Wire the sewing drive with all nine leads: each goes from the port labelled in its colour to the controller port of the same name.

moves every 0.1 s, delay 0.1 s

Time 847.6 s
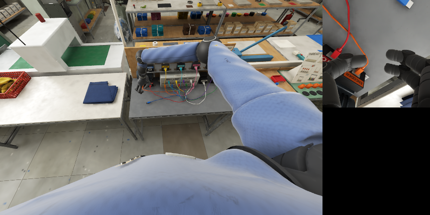C559 R457702420489599506436498423033t500471659i515527660m485527660e559576376

R508498485500482499500
R507499485500482500500
R508500485500481500500
R509500486501481499500
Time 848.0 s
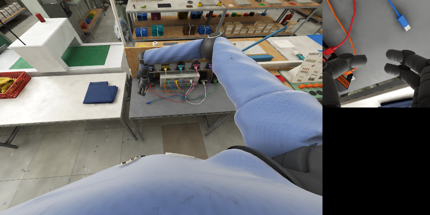C559 R460702413488599503461498408033t500471659i515527660m485527660e564572376

R508500485501482499500
R508501485500482500500
R508502486500481500500
R508503486500481500500e503491501
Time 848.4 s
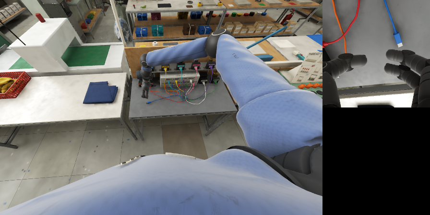C559 R464703407488599501489500401033t500471659i515527660m485527660e568569376

R508503486501482500500e503492501
R508503486501481500500
R508505486500481500500
R508508487500481500500
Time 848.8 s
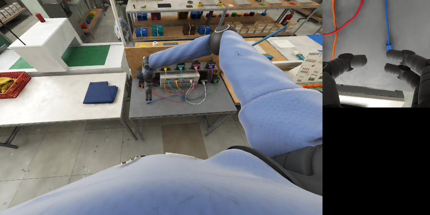C559 R468705402488599499518502402033t500471659i515527660m485527660e570566377

R507509489501482500500
R505508492501485500500
R502507494500488500500
hold
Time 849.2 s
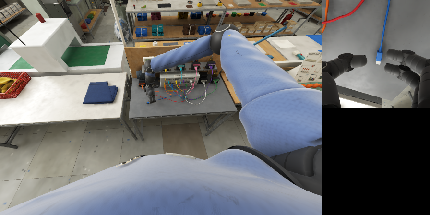C559 R471709397488599497544503410033t500471659i515527660m485527660e571565377

R500500498500498500500
hold
hold
R498506497t500507500i500496500m500496500
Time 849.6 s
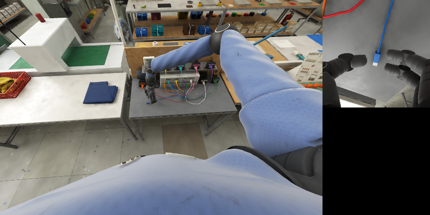C559 R472710396488599496549502413033t500471659i515527660m485527660e571565377

R496513496500499500500i500495500m500495500
R497514496t500506500i500495500m500495500
R498510497t500503500i500495500m500495500
R499507498i500495500m500495500
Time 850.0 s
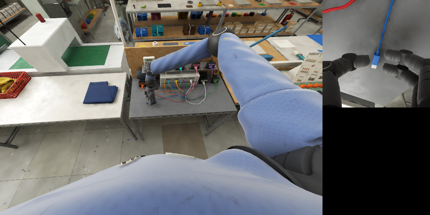C559 R471715395488599496550502414023t500478659i515523660m485523660e569569377

R499506499t500502500
R499506499500499500500t500500499i500499500m500498499
R499505499t500505497i500496498m500495498
R499502499t500501499i500499499m500498499
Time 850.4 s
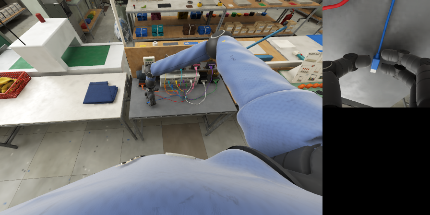C559 R471718395488599496551502414016t500479659i515518660m485518660e568571376

Rt500503499i500496499m500497499
Rt500502501i500497501m500497501
Rt500503501i500497501m500496501
Rt500499501i500496501m500496501
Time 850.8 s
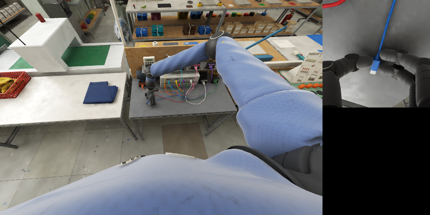C559 R471719395488599496551502414010t500482657i515515659m485515659e568572376

Ri500496500m500502500
Rt500498500i500495500
Ri500495500m500502500
Ri500495500
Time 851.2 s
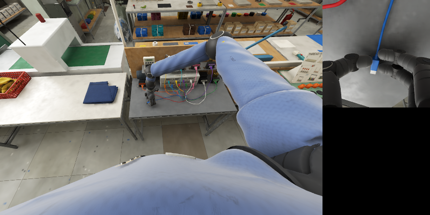C559 R471719395488599496551502414010t500481659i515512660m485515660e568572376

Rt500506498i500497498m500495498
Rt500512494i500493495m500491495
Rt500517491i500490493m500487493
hold
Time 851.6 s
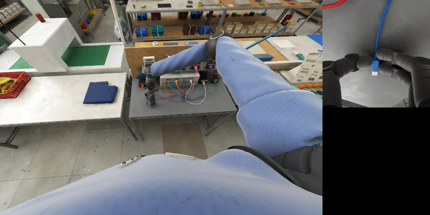C559 R471719395488599496551502414006t500483658i515509660m485515660e568572376

hold
Ri500489493m500487494
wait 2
R499489499500502499500
R499479499500505499500e504488501
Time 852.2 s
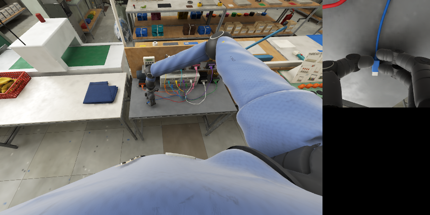C559 R471719395488599496551502414005t500484658i515509660m485514660e568572376

R499476500500510500500e507489501
R500478501500515499500e508493500
R500478503500518499500e507494500
R499478504500518499500
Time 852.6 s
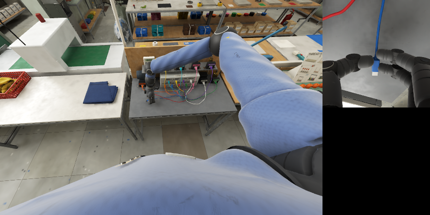C559 R471710396489599497537502407005t500484658i515509659m485514660e571567377

R500479505499518499500
R499479506499518499500
R500479508500518499500
R499480509500518499500
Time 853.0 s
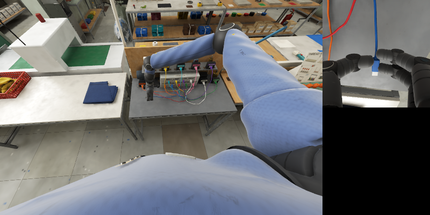C559 R471701398489599500510501401005t500484658i515509659m485514660e574564377

R500481510499518499500
R500480511499518499500
R500481511500518499500
R500482511500518499500
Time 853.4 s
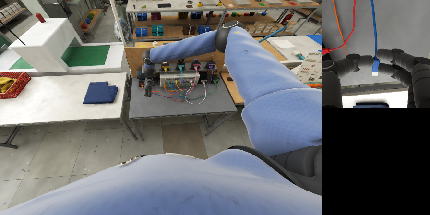C559 R472692403490600502482500402005t500484658i515509659m485514660e575562377

R501482512499518499500
R500482513499517500500e498494501
R500484514500517500500
R500484514500518499500
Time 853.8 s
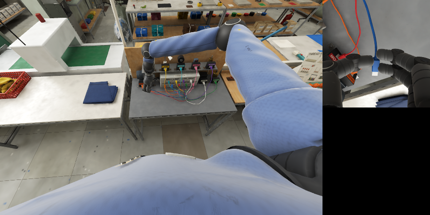C559 R472685409492600503456499410005t500484658i515509659m485514660e576560377

R500484515499518499500
R500485515499518500500
R500486515500518500500
R500486516500518500500
